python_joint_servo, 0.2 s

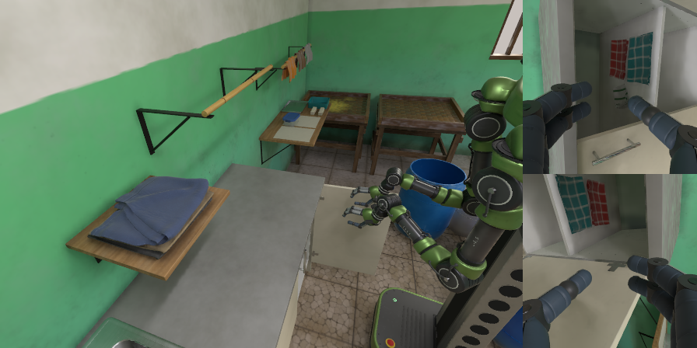R joints 1 -20 123 6 -84 -6, 487 -200 894, 86 12 -50, 51 0 86, 36, tips 0 -27 146, 12 26 146, -12 26 146. L joints -42 -6 112 -9 -87 35, 488 -34 895, 86 -13 -50, -51 1 -86, 36, tips 0 27 146, 12 -26 146, -12 -26 147. Torso joints 648. Base. Camera 385 1011 1838, 40 -73 -56, -89 -45 -5
right.servo_j([0.019, -0.347, 2.151, 0.097, -1.465, -0.100])
right.gripper.move(0.036)
right.move_thumb(0.000, -0.027, 0.146)
right.move_index(0.012, 0.026, 0.146)
right.move_middle(-0.012, 0.026, 0.146)
left.servo_j([-0.733, -0.106, 1.947, -0.152, -1.523, 0.610])
left.gripper.move(0.036)
left.move_thumb(0.000, 0.027, 0.146)
left.move_index(0.012, -0.026, 0.146)
left.move_middle(-0.012, -0.026, 0.147)
torso.move(0.648)
base.move(0.000, 0.000, 0.000)

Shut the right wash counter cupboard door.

right.servo_j([0.085, -0.340, 2.171, 0.122, -1.504, -0.207])
right.gripper.move(0.035)
right.move_thumb(0.000, -0.026, 0.146)
right.move_index(0.012, 0.027, 0.146)
right.move_middle(-0.012, 0.027, 0.146)
left.servo_j([-0.715, -0.129, 1.975, -0.157, -1.527, 0.598])
left.gripper.move(0.039)
left.move_thumb(0.000, 0.029, 0.146)
left.move_index(0.012, -0.028, 0.146)
left.move_middle(-0.012, -0.028, 0.147)
